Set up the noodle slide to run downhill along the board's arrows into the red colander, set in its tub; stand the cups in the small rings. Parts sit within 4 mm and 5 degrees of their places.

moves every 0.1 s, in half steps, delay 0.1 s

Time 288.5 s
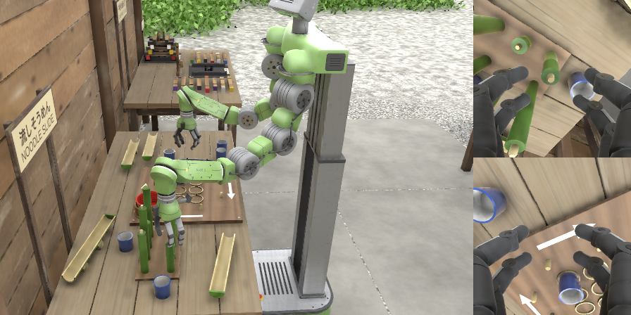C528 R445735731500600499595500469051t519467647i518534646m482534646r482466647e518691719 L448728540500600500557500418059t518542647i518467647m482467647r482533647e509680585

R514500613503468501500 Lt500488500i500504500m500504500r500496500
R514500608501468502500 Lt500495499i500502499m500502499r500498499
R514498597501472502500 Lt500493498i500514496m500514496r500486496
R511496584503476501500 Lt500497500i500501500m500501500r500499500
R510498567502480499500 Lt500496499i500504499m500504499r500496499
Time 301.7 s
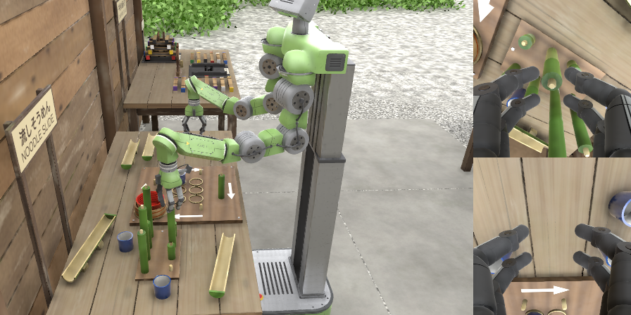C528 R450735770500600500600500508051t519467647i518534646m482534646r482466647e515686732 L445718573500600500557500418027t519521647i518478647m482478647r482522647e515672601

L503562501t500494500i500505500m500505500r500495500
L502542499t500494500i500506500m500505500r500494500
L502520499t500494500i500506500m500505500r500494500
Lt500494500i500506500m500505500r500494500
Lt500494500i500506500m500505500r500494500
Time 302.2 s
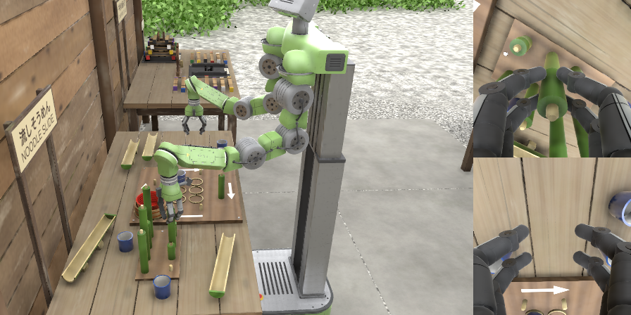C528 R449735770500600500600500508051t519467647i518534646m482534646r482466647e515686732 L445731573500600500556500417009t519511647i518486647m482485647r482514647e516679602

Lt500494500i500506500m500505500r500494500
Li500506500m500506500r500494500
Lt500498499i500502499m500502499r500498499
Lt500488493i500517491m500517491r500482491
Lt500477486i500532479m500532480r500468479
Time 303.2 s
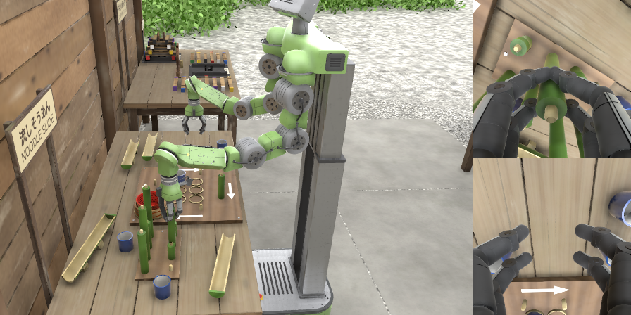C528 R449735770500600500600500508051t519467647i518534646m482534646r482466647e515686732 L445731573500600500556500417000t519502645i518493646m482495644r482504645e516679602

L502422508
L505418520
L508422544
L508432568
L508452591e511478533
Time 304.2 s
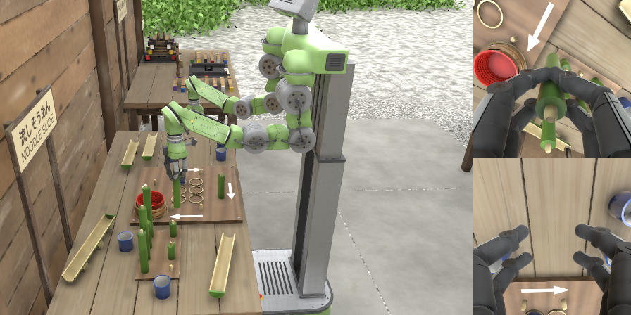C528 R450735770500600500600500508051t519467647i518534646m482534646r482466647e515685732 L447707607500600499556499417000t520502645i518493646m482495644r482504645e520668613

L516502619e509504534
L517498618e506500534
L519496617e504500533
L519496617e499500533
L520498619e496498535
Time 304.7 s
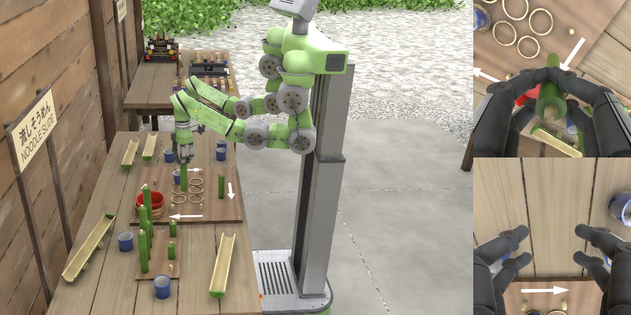C528 R449735770500600500600500508051t519467647i518534646m482534646r482466647e515685732 L451707637500600499556499417000t520502645i518493646m482495644r482504645e523669622

L522496618e495492538
L523496615e492492540
L523496615e488492542
L521498616
L521498616
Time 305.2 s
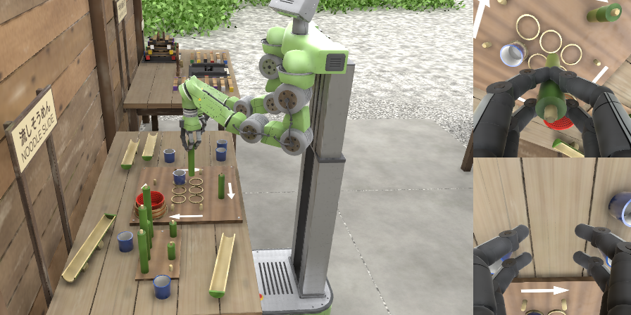C528 R449735770500600500600500508051t519467647i518534646m482534646r482466647e515685732 L456706668500600499556499417000t520502645i518493646m482495644r482504645e521668632

L520502614503500501500
L522506613
L520512607
L517520595
L513530572
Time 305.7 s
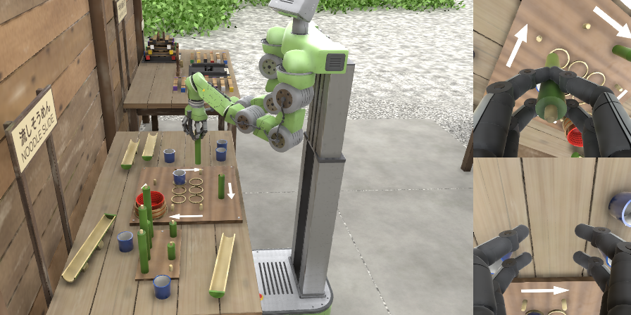C528 R449735770500600500600500508051t519467647i518534646m482534646r482466647e515685732 L460708697500600499557499418000t520502645i518493646m482495644r482504645e517665647

L511538549
L506542525
L502542508
L502526499
L502510496
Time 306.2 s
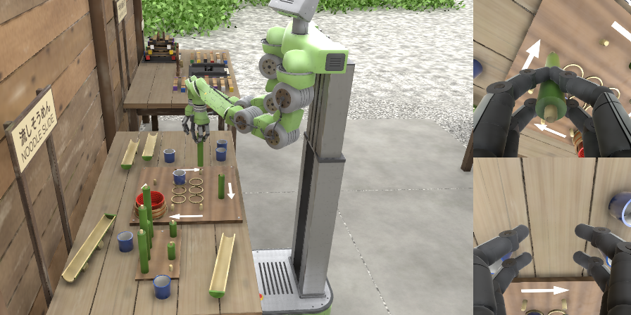C528 R449735770500600500600500508051t519467647i518534646m482534646r482466647e515685732 L462719707500600499557499418000t520502645i518493646m482495644r482504645e516668653

hold
hold
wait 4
L502498496
hold
hold
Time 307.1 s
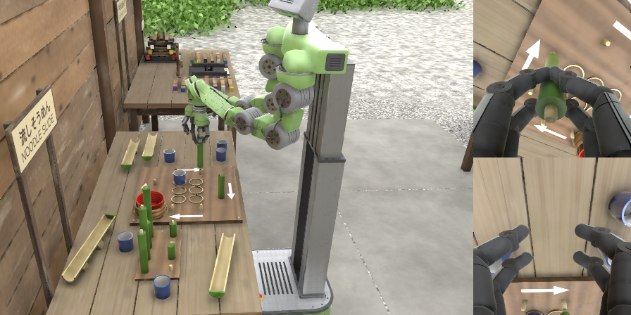C528 R449735770500600500600500508051t519467647i518534646m482534646r482466647e515685732 L462719706500600500556500417000t520502645i518493646m482495644r482504645e516669653

hold
L504506500
L504516500
L503520501
L502520499
L503522498
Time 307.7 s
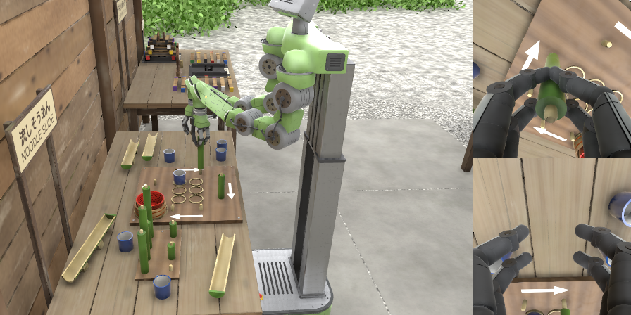C528 R449735770500600500600500508051t519467647i518534646m482534646r482466647e515685732 L462722706500600500557500417000t520502645i518493646m482495644r482504645e516670653

L503524498
L503526498
L502522499
L502516499
L501510497
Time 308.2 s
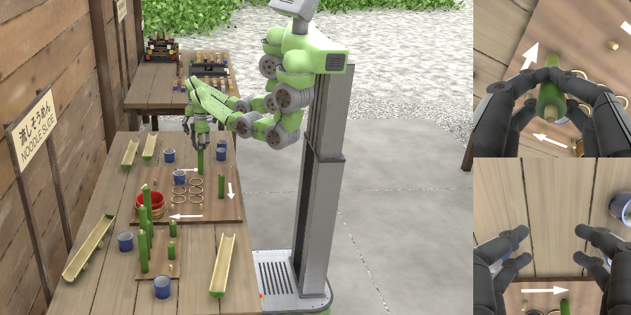C528 R449735770500600500600500508051t519467647i518534646m482534646r482466647e515685732 L462728707500600500556500417000t520502645i518493646m482495644r482504645e517673652

hold
L503502498
L503500498
hold
Lt499474482i500539471m500535475
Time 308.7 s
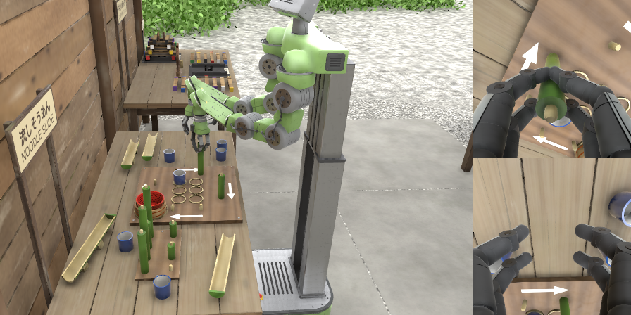C528 R449735770500600500600500508051t519467647i518534646m482534646r482466647e515685732 L462730706500600500556500417000t520502645i518493646m482495644r482504645e517674652

Lt499484489i500529481m500525484r500474483
Lt499504498i500505495m500502497r500498496
Lt499519501i500487500m500484502r500516501
Lt499519502i500484502m500482503r500517502
Lt499517502i500482503m500483503r500518503
Lt499507501i500491501m500492501
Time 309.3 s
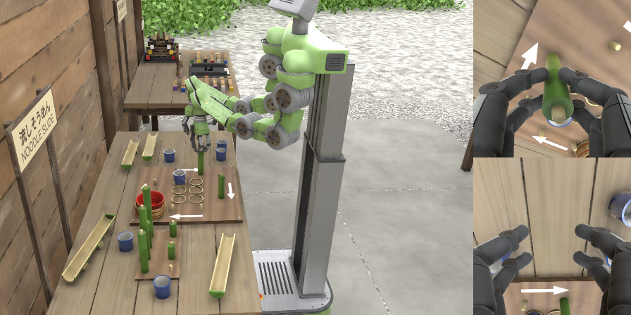C528 R449735770500600500600500508051t519467647i518534646m482534646r482466647e515685732 L462730706500600500556500417017t519518646i518485645m482484646r482515645e517674652

Lt500501500i500497500r500503500
hold
hold
Lt500499500r500499500
hold
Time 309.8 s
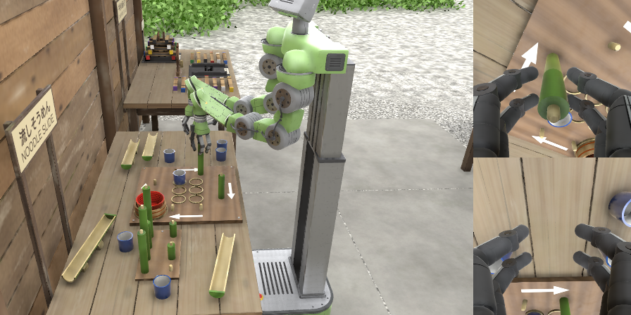C528 R449735770500600500600500508051t519467647i518534646m482534646r482466647e515685732 L462730706500600500556500417031t519524647i518476647m482477647r482524646e517674652

hold
hold
hold
hold
hold
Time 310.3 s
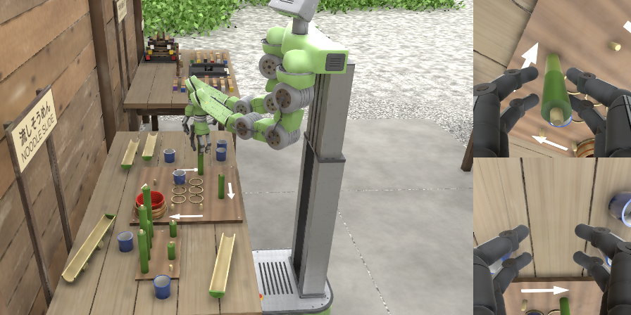C528 R449735770500600500600500508051t519467647i518534646m482534646r482466647e515685732 L462730706500600500556500417031t519523647i518476647m482477647r482523646e517674652

hold
hold
hold
hold
hold
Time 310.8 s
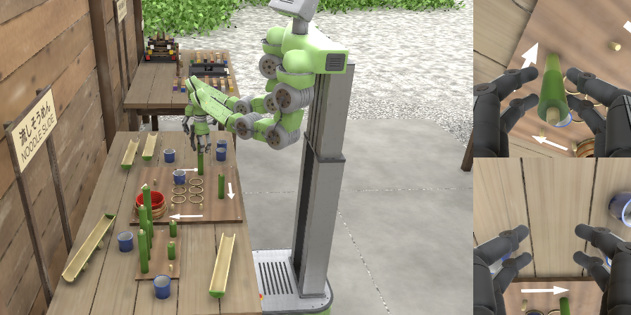C528 R449735770500600500600500508051t519467647i518534646m482534646r482466647e515685732 L462730706500600500556500417031t519523647i518476647m482477647r482523646e517674652

hold
hold
hold
hold
hold
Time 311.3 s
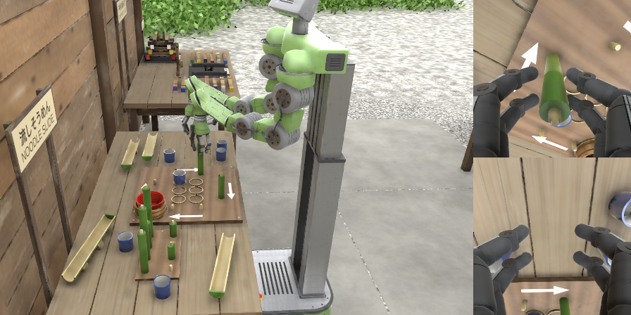C528 R449735770500600500600500508051t519467647i518534646m482534646r482466647e515685732 L462730706500600500556500417031t519523647i518476647m482477647r482523646e517674652

hold
hold
hold
hold
hold
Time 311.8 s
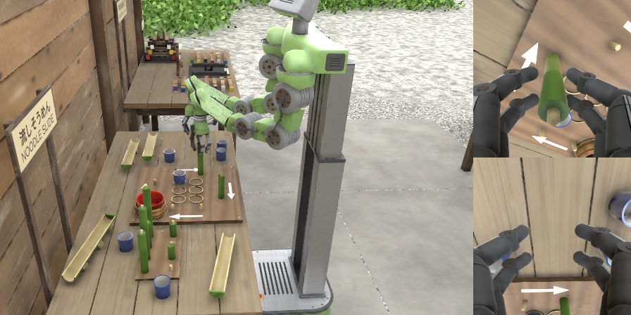C528 R449735770500600500600500508051t519467647i518534646m482534646r482466647e515685732 L462730706500600500556500417031t519523647i518476647m482477647r482523646e517674652

hold
hold
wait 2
L502470499t500503500i500498500m500498500r500502500
L502440499
L501420497t500502500e493468504
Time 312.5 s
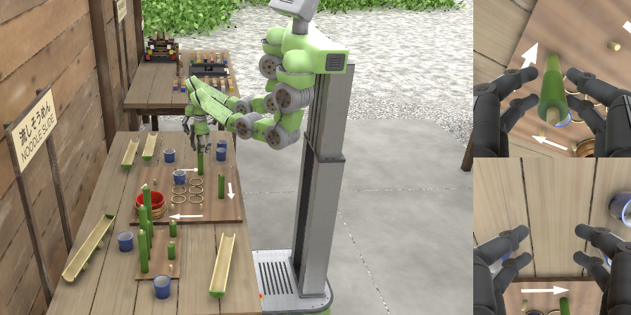C528 R449735770500600500600500508051t519467647i518534646m482534646r482466647e515685732 L462728706500600500556500417031t519523647i518476647m482476647r482524646e517673652

L503422493
L500434481
L498450462
L495468433
L492478409
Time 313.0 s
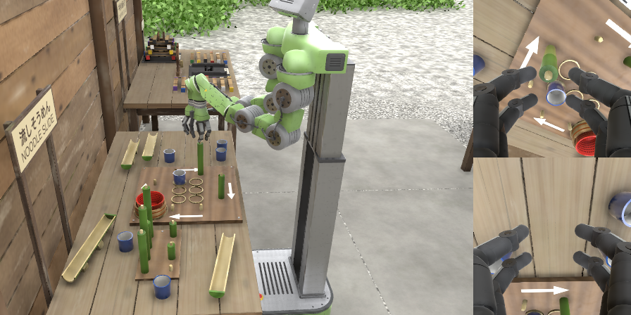C528 R449735770500600500600500508051t519467647i518534646m482534646r482466647e515685732 L462711703500600500556500417035t519526647i518474647m482475647r482525647e517666651

L490492391
L491502384
L489510381
Re498498501 L489512381e517524447
L489516381e518524449
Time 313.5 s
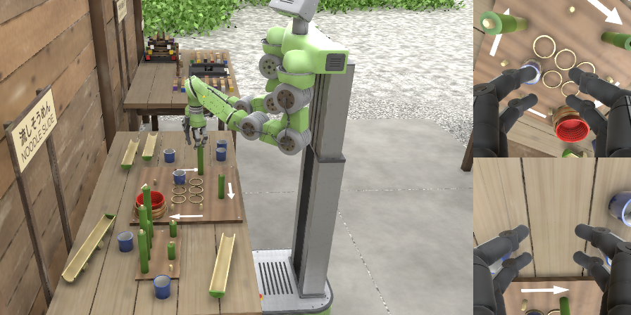C528 R449735770500600500600500508051t519467647i518534646m482534646r482466647e515685732 L459709677500600501556501417035t519526647i518474647m482475647r482525647e522668636

Re498498501 L489518381e516524453
L489516381
L489518378
L490518380
L489518381
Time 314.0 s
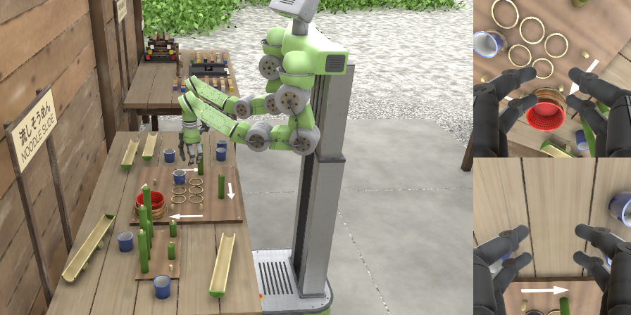C528 R449735770500600500600500508051t519467647i518534646m482534646r482466647e515685732 L456713647500600501556501417035t519526647i518474647m482475647r482525647e526674624

L490518382
L490518382
L490518382
L487516382
L489516381e483502468
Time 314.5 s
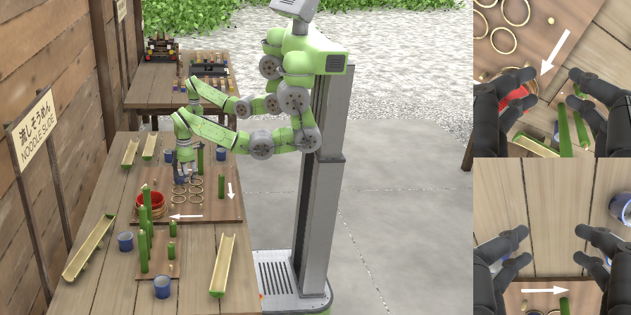C528 R449735770500600500600500508051t519467647i518534646m482534646r482466647e515685732 L453718616500600501556501417035t519526647i518474647m482475647r482525647e527678616

Re500496500 L490518382e479504466
L490520382
L490520382
L488520383
L488526383
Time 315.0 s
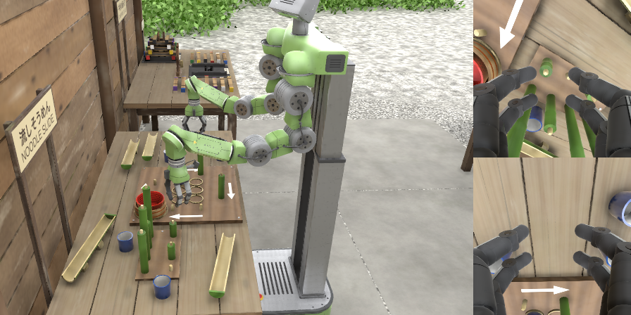C528 R449735770500600500600500508051t519467647i518534646m482534646r482466647e515684732 L450723586500600501556501417035t519526647i518474647m482475647r482525647e521679607

L488532391
L489538401
L493544422
L496548444
L499548471
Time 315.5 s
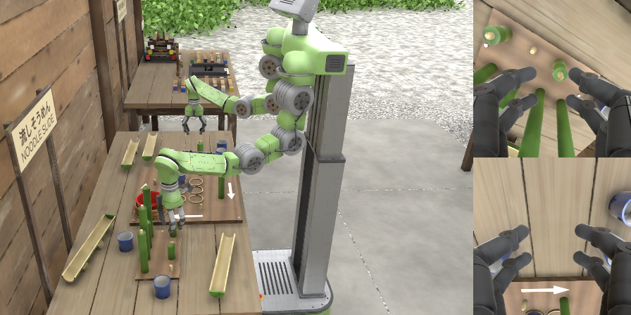C528 R449735770500600500600500508051t519467647i518534646m482534646r482466647e515684732 L447732560501600501556501417035t519526647i518474647m482475647r482525647e514682596

L498544489
L500528500
hold
L501500502
hold
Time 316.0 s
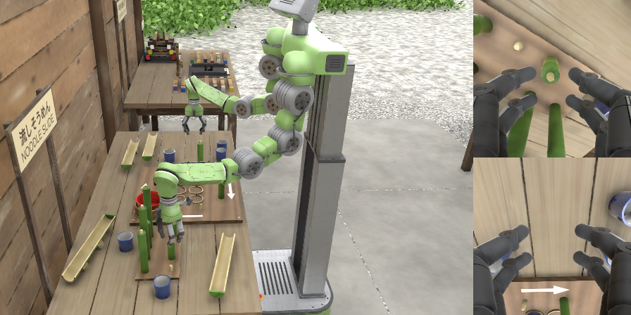C528 R449735770500600500600500508051t519467647i518534646m482534646r482466647e516684732 L447741556500600500556500417035t519526647i518474647m482475647r482525647e513685594

hold
hold
L501498502
hold
L501500502
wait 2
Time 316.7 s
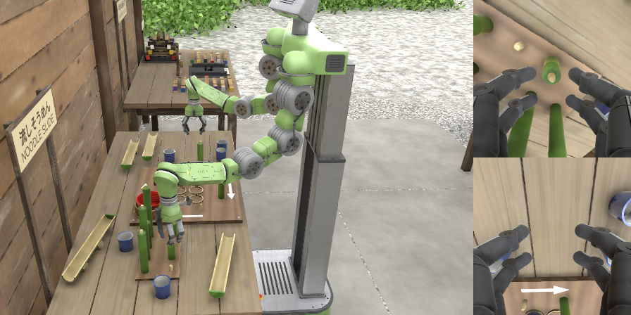C528 R449735770500600500600500508051t519467647i518534646m482534646r482466647e515684732 L446741556500600500556500417035t519526647i518474647m482475647r482525647e514685594

L503498501
L503508501t500495500i500505500m500505500r500495500
L504528502500498500500
L504544502t500495500i500505500m500505500r500495500
L503550501t500495500i500505500m500505500r500495500
L502546499t500495500i500505500m500505500r500495500
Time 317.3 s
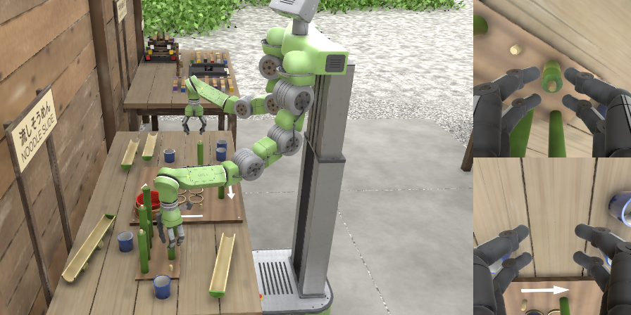C528 R449735770500600500600500508051t519467647i518534646m482534646r482466647e515684732 L447748557500600500557500418025t519520647i518479647m482480647r482520647e514687594

L502536499t500495500i500505500m500505500r500495500
L502522499t500495500i500505500m500505500r500495500
Lt500495500i500505500m500505500r500495500
Lt500495500i500505500m500505500r500495500
Lt500495500i500505500m500505500r500495500
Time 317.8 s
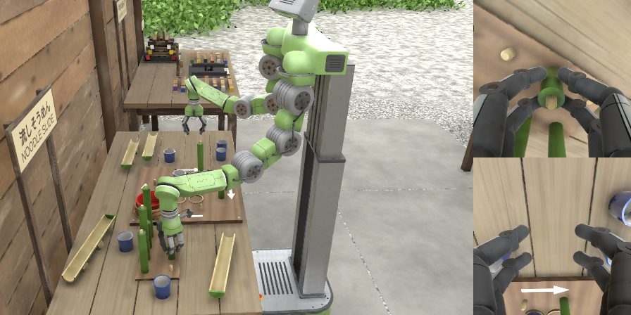C528 R449735770500600500600500508051t519467647i518534646m482534646r482466647e515684732 L447754557500600500557500418009t519512647i518487647m482487647r482513647e514689594

Lt500495500i500505500m500505500r500495500
Lt500499500i500505500m500501500r500495500
Lt500499499i500502499m500502499r500498499
Lt500494497i500509496m500509496r500492496
Lt500489495i500515492m500517492r500485492
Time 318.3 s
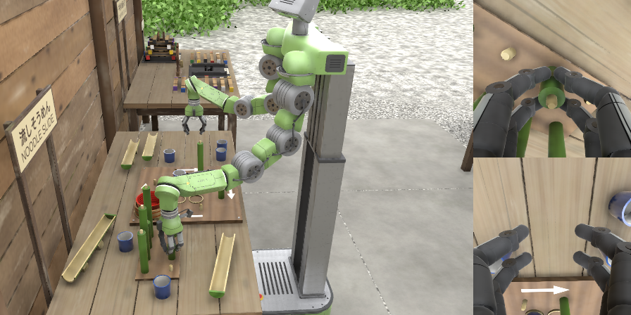C528 R449735770500600500600500508051t519467647i518534646m482534646r482466647e515684732 L447754557500600500557500418002t519509647i518491647m482489647r482509647e514689594

Lt500487494i500519490m500520490r500481490
hold
L501484502
L501460502t499489494
L502442503
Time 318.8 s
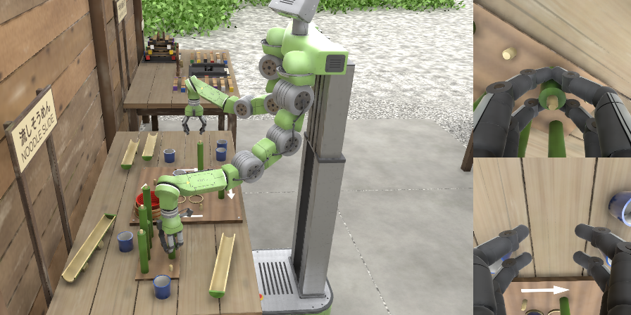C528 R449735770500600500600500508051t519467647i518534646m482534646r482466647e515684732 L446752557500600500557500418000t519505645i518494645m482494645r482506645e514689595

Re498498501 L505440509e499490503
Re498504501 L510446524t499489495
L513452546
L522460571
L528466588
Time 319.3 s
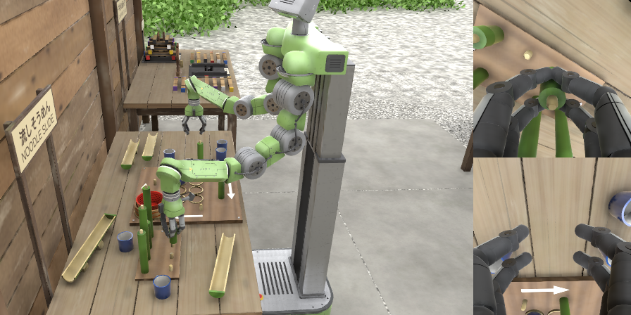C528 R449735770500600500600500508051t519467647i518534646m482534646r482466647e515685732 L448739563500600500557500418000t519505645i518493645m482494645r482506645e516687597

L532470600
L532478604
L532484607
L533488609
L533490609e541500534
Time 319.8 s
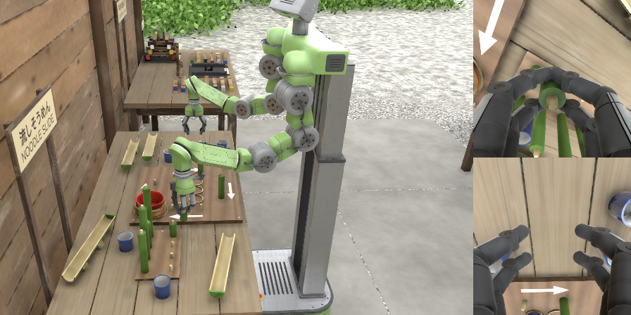C528 R450735770500600500600500508051t519467647i518534646m482534646r482466647e515685732 L456733589499600499557500418000t519505645i518493645m482494645r482506645e528686609

L535494608e538500528
L532498607e536500525
L532502607
L531510602
L530516592
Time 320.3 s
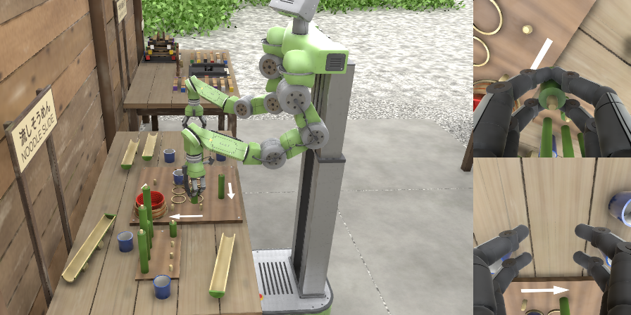C528 R450735770500600500600500508051t519467647i518534646m482534646r482466647e515684732 L463731616500600499557499418000t519505645i518493645m482494645r482506645e538686616

L524524574
L517530555
L511538533
L507540515
L505532504
